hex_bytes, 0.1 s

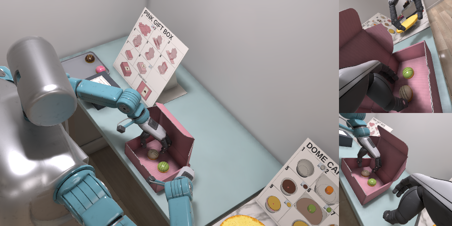R 164 1203 762, -13 97 18, 55 -8 83, 50, tips 15 14 124, 21 79 125, 4 79 125. L 88 1266 960, 2 100 -1, -97 2 23, 52, tips 15 -13 124, 22 -80 125, 4 -80 126. Base. Camera 1319, 9 74 67, 99 -11 0

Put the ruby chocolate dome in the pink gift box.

8008008008008008007B680080080080080080080080080084B88975A800800800740800800800800800800800800800800800800
